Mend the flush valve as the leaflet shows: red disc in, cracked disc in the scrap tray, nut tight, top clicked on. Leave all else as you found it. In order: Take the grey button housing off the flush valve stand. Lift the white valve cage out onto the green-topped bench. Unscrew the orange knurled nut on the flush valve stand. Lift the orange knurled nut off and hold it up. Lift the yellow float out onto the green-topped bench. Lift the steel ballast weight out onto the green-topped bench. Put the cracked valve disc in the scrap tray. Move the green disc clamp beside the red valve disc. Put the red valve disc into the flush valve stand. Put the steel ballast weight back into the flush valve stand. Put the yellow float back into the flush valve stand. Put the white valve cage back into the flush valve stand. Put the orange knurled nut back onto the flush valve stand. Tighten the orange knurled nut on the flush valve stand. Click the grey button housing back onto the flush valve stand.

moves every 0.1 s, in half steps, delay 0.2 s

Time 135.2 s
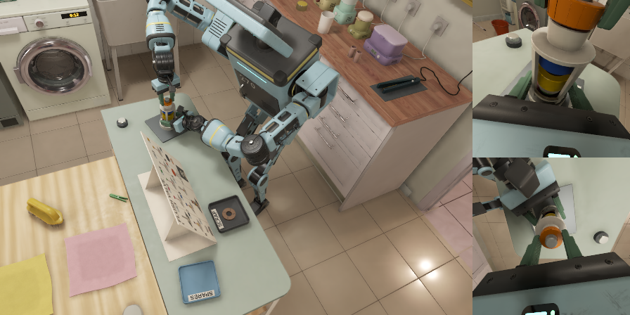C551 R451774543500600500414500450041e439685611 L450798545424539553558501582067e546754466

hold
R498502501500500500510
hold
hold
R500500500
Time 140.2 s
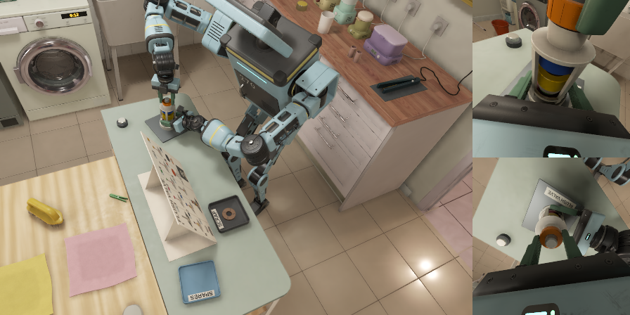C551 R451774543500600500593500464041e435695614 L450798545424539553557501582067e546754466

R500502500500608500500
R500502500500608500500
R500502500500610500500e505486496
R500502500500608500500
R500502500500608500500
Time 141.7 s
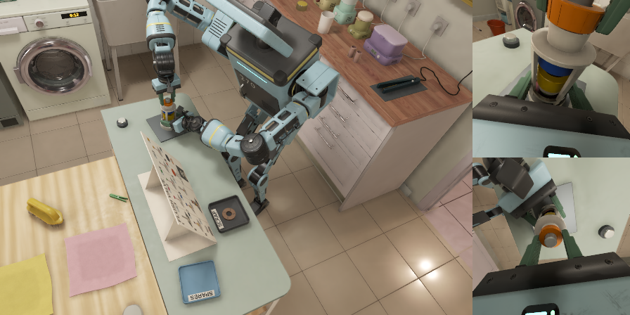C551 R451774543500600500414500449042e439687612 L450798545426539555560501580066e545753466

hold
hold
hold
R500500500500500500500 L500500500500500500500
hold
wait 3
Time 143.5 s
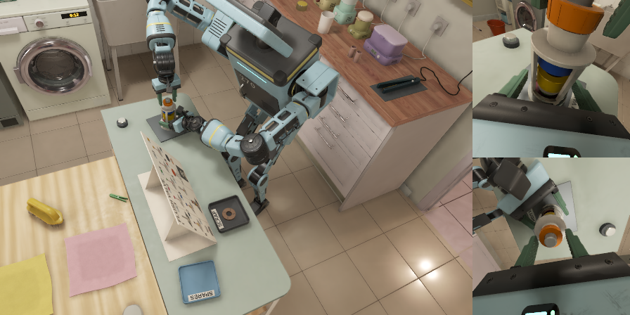C551 R451774543500600500413500450054e439686612 L450798545426539555560501580087e545752466

R499468498 L531488477
R492454499500500500514 L545482467
R465452496 L556476461
R435460496 L561474458
R412484495 L559472459
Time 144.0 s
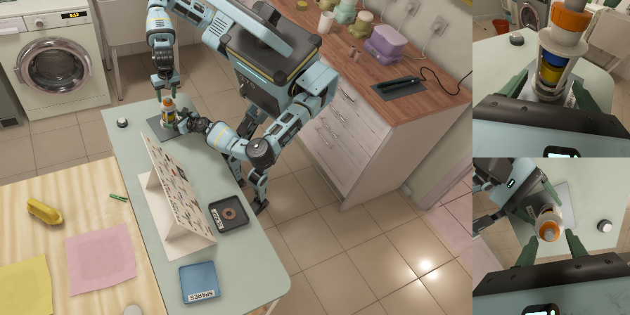C551 R449766543500600500412500453064e441684614 L458794539424539553557500582087e555752457

R402508492 L551476465
R402532492 L535484474
R406546494 L521492485
R410556496 L510496493
R414560494498500501500
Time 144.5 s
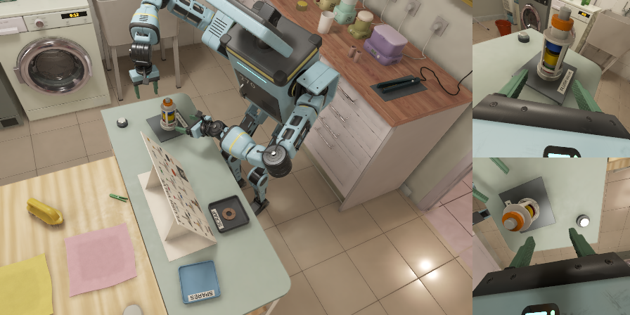C551 R425767542501600500412501453068e437690613 L471788529424539553557500582087e566746448

R415562493
R422564493
R436574495
R455578496
R476560498
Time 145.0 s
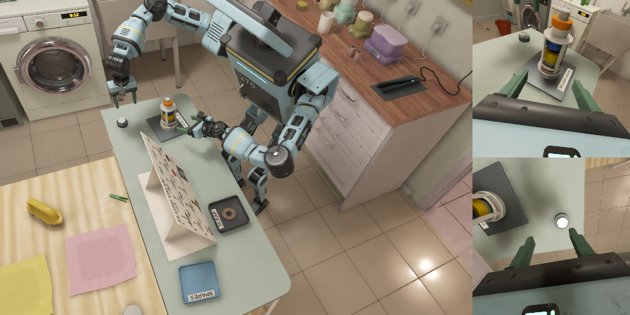C551 R402784541501600500412501453068e433702603 L472788529425539553558500582087e566746447

R493536498
R499518498
R500510500
hold
hold
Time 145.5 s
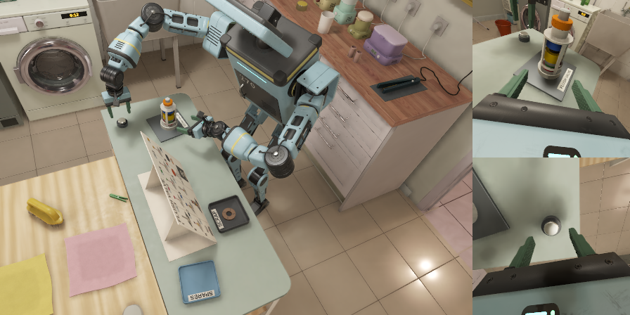C551 R397796541500600500412500453068e432707600 L472788529425539553558500582087e566746447

hold
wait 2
R502516499e497512502
R502534499
R500554500
R498558497 L500498500
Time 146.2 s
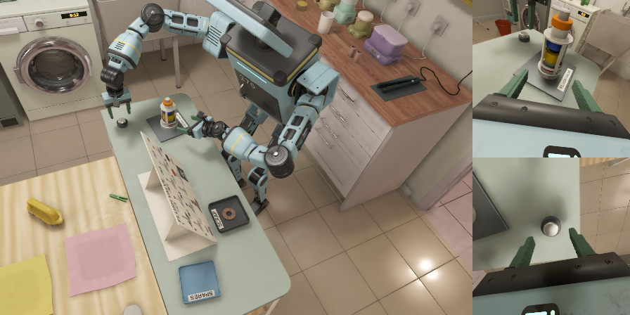C551 R397797540500600500412500453068e432708600 L472788529425539553558500582087e566746447

R500552500
R500532500
R500514500
R500504500
hold
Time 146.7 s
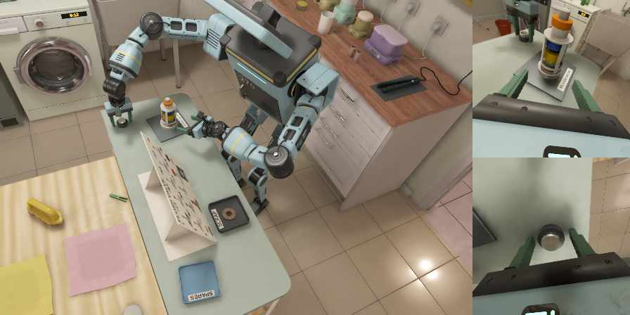C551 R397811540500600500412500453068e431716597 L472788529425539553558500582087e566746447

R500500500500500500472
hold
hold
hold
hold
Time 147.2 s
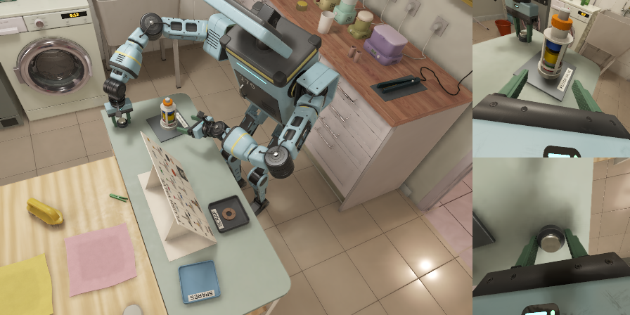C551 R397811540500600500412500453049e431716597 L472788529425539553558500582087e566746447

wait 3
R500488500
R500472500
R500446500500496500500
R501422502500494500500
R506404501500494500500
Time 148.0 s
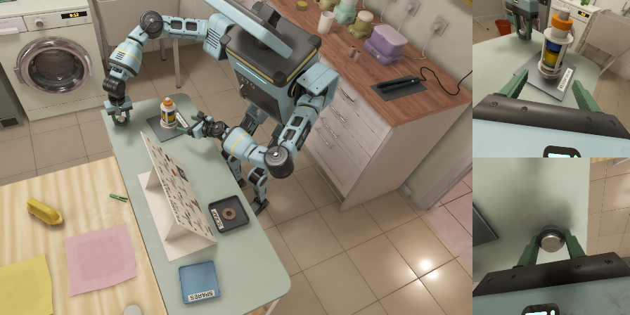C551 R397804540500600500412500452048e431712598 L472788529425539553558500582087e566746447

R514400502500494500500
R530402503502494499500
R546408506502492499500
R565422504500492500500
R581434505500492500500
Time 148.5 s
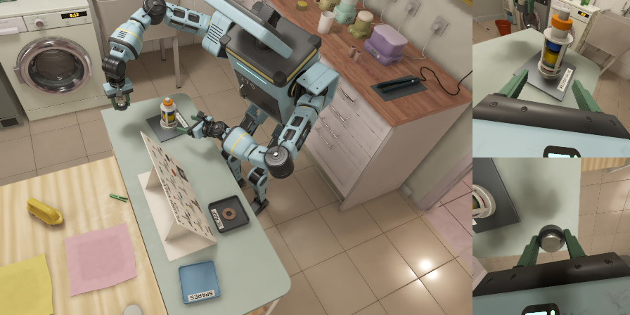C551 R404778541500600500416500446048e434698607 L472788529425539553558500582087e566746447

R589448506502492499500e512468533
R595458507502492499500
R599468506500492497500
R602476507500492497500
R601484505500492500500
